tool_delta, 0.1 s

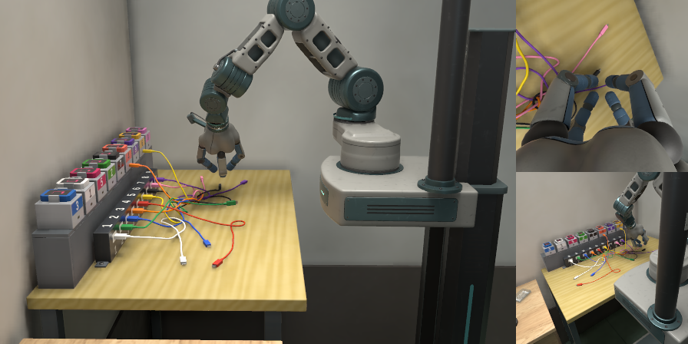R -105 404 1493, 1 85 53, 99 -9 12, 25, tips 0 -22 158, 21 0 157, 0 22 157, -22 0 158. Base. Camera 479, 0 27 96, 100 0 0

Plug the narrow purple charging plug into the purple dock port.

R499499496499496504501t500500500i501500500m500500500r500500499
